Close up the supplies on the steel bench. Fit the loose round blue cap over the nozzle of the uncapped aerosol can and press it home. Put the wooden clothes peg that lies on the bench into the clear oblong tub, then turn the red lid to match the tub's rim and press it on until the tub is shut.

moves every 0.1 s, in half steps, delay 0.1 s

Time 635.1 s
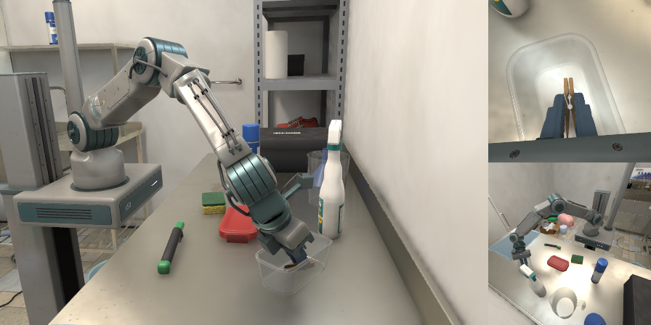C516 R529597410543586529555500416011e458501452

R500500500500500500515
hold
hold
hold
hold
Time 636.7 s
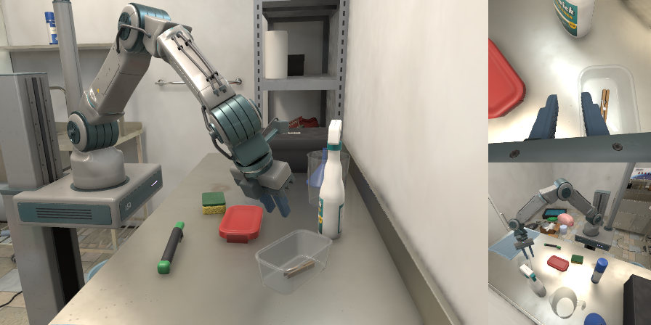C516 R517575426533586540578499437058e449481461

R459520589502464501540
R459524589500464500540
R459530589499464502513
R458534585499464502500
R464542576500466500500
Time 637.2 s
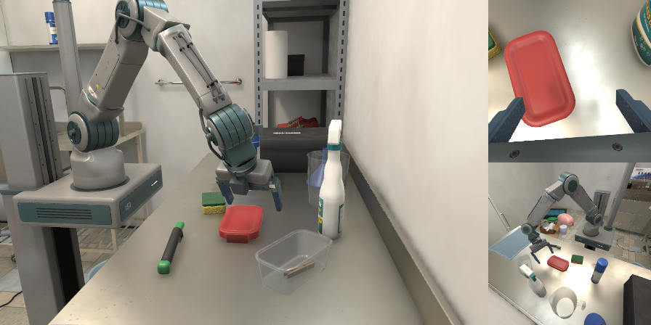C516 R505582449517586548594500466109e447475468

R468546565500468500500
R475540546502474501500
R482528532502482501500
R490516516500492500500
hold
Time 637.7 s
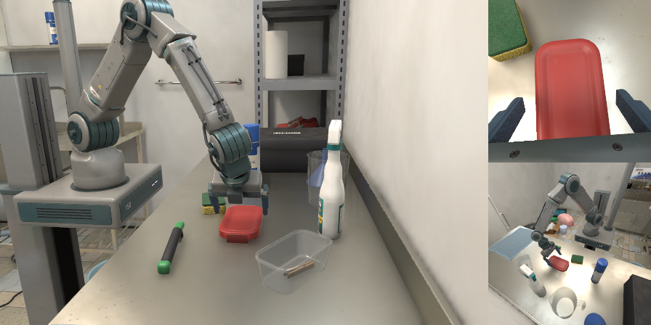C516 R499591461507586551599500486109e449476469

hold
hold
hold
R504512508
R508524514
R508530514
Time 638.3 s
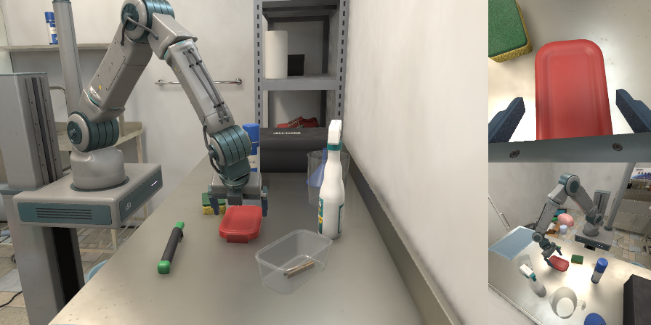C516 R500594462507586551599500486109e450477469

R503528510
R500526506
R501522504
R501512503
R500504500
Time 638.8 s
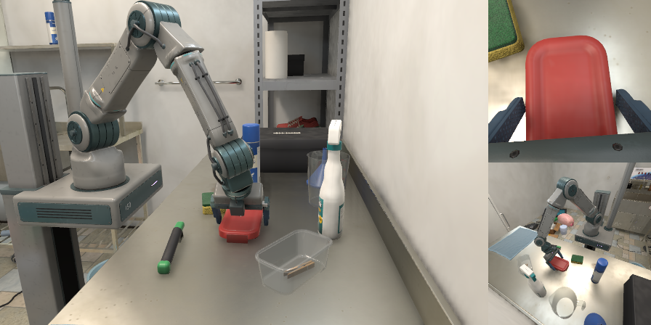C516 R500600464507586551599500486109e453480468

hold
R500500500499502502460
R500500500499502502460
R500500500500500500460
R500500500500500500490
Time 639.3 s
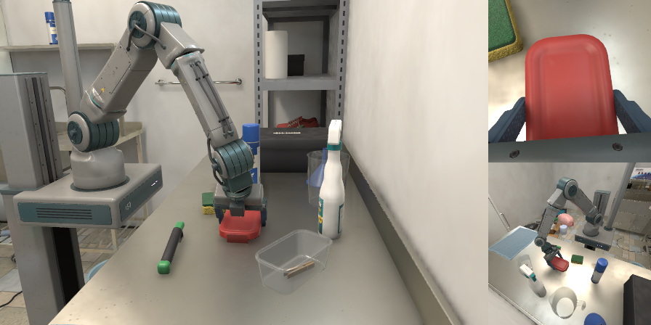C516 R500600464507586551599500485097e453480468

R500500500500500500490
R500500500500500500490
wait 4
R502472494
R507442486498506499500
R518428462494518498500
R529432438491526497500
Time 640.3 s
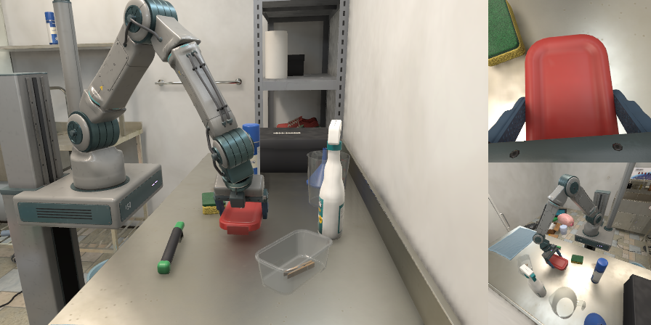C516 R502590460511587548598499479097e449476471

R538442418491530497500
R543450411491532497500
R544458408491532497500
R544466403489530496500
R544478401489530494500
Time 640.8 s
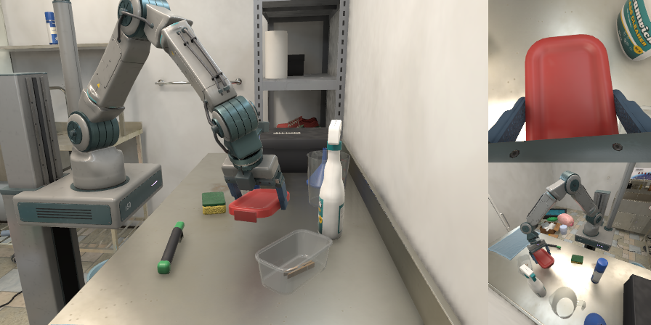C516 R514577436526590535588493453097e448476469

R545490399491530495500
R543504405495528496500
R541514411496526494500
R532516431498520495500
R520512452499514497500
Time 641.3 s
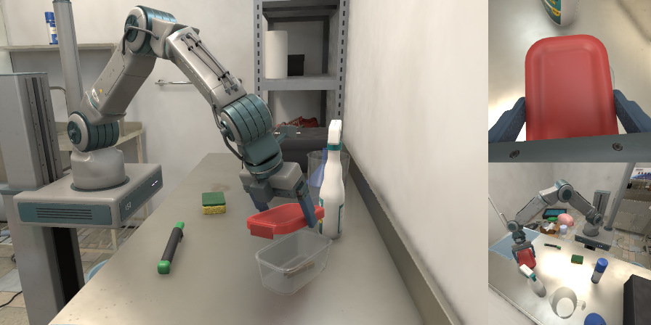C516 R525577413537590524574487434097e453486460

R511506476
R503502492
hold
hold
R501516503499502497500
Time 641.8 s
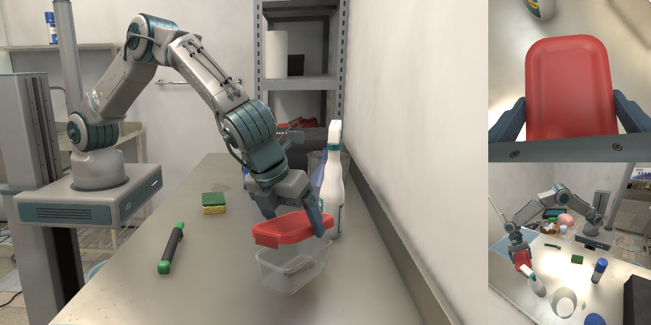C516 R526578409538590522572487432097e454488458

R501532504
R499534502
R500524500
R499514496
R499506491503500499500
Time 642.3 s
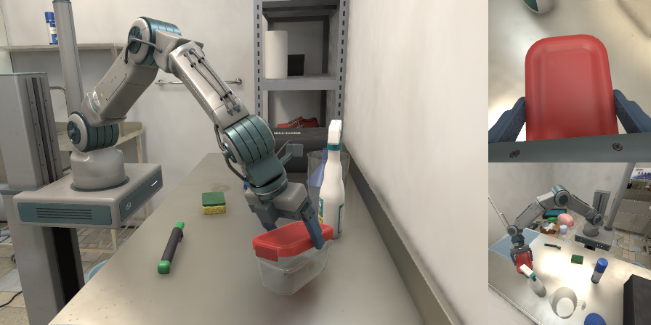C516 R526585409539590521571486431097e455491457

R498504489505500493500
R500504489508500490500
R497504490510500491500
R501506492509498493500
R501508492509500499500
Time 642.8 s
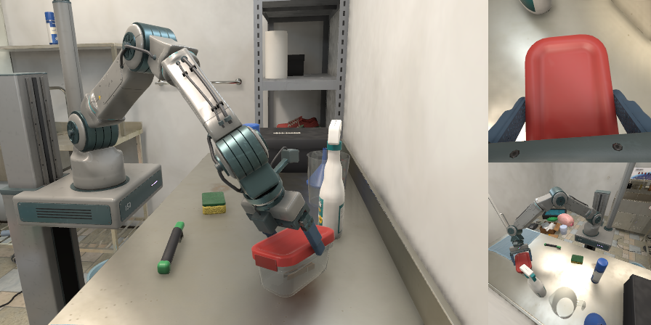C516 R526587407544585528570486430097e453494451

R504506495511500506500
R504510495512500513500
R504514495512500515500
R503518497509500510500
R502520501
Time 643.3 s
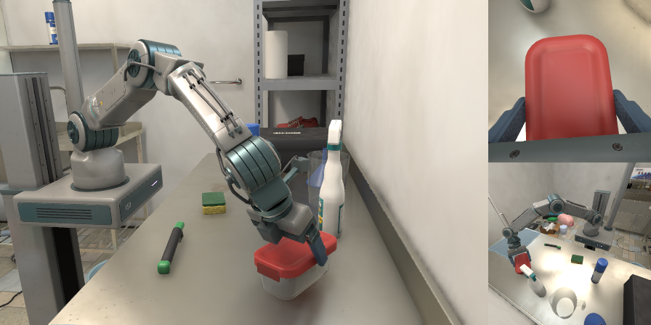C516 R527589406536586537571500430097e456504448

R502528501
R501536503
R502536501
hold
hold
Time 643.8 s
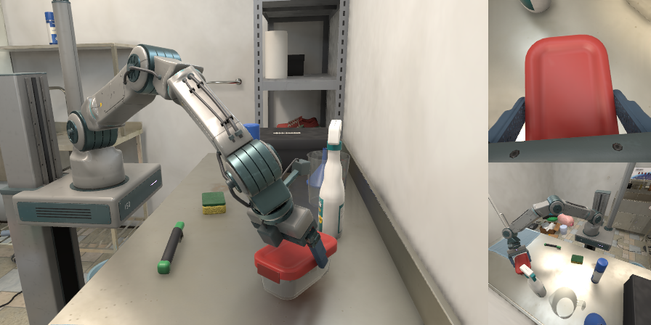C516 R527590406538585537571499430097e456505447

R502522501
R502510501
R501498503
R501490503
R501488503
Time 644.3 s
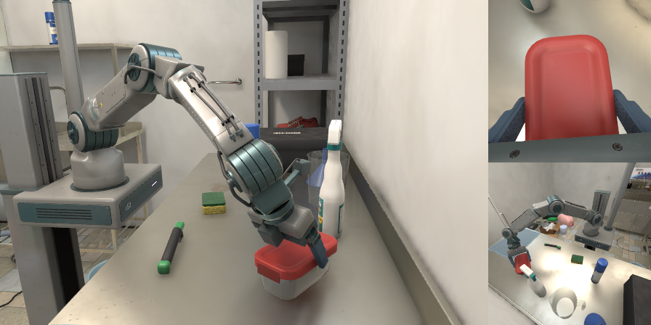C516 R527589406536586537571500430097e456503448

hold
hold
hold
R498504499501500498500
R499510497
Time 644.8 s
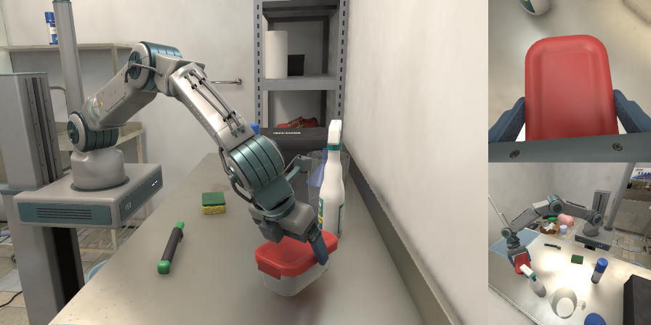C516 R527588406537585537571499430097e456503448

R499508497501500498500
R500502500501500498513
hold
hold
hold
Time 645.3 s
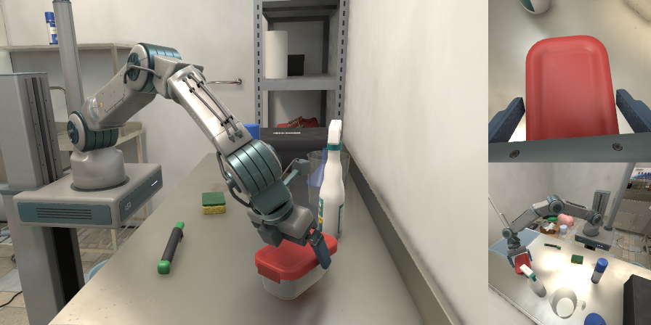C516 R527589406538585537571499430110e456504447

R499496497
R497474497
R493450495
R483428494
R469418491
R450422490
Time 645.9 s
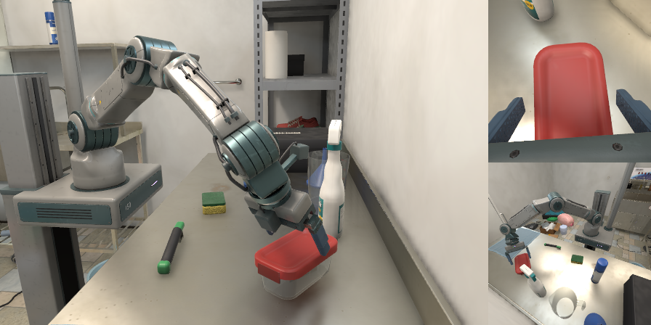C516 R525578404538585537571499430110e452496449

R435432491
R431442492
R435448491
R451460493
R467472497
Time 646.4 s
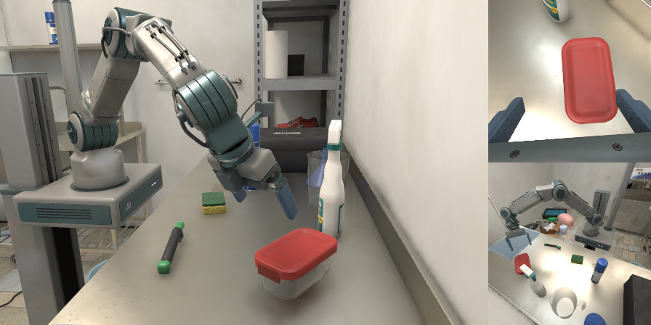C516 R508561401538585537571499430110e442484452

R484486498
hold
hold
hold
hold
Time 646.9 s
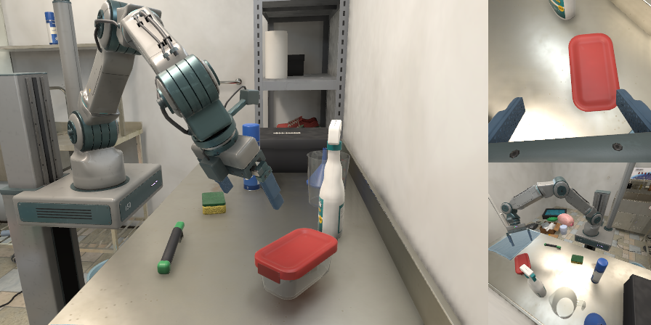C516 R505558401538585537571499430110e441483452

hold
hold
hold
hold
hold
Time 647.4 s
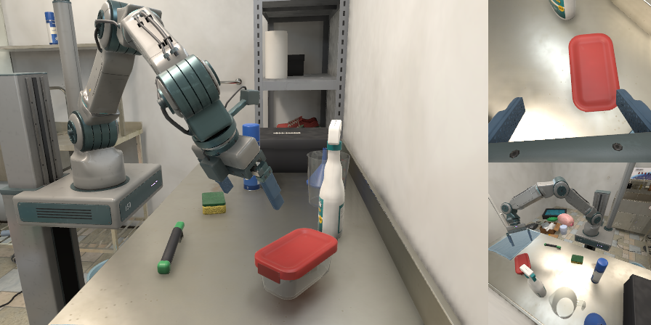C516 R505558401538585537571499430110e441483452

hold
hold
hold
hold
hold
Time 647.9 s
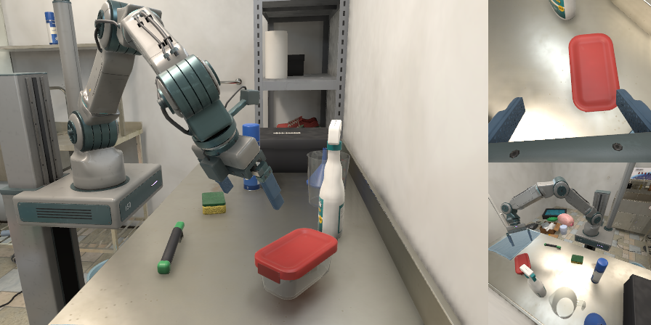C516 R505558401538585537571499430110e441483452

done
